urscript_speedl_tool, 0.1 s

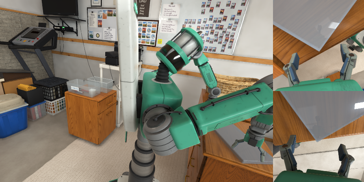R 648 534 610, 6 100 7, 73 0 -68, 111. L 633 534 997, 7 100 -7, -68 0 -73, 109. Base. Camera 1380, 3 34 94, 100 -9 0

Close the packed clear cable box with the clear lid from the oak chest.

speedl(in_tool([0.006, 0.003, 0.100, -0.01, 0.02, 0.00]), a=5) # right
rq_move(44) # right
speedl(in_tool([0.002, -0.002, 0.099, 0.00, 0.00, 0.00]), a=5) # left
rq_move(44) # left
set_base([0.000, 0.000, 0.00])
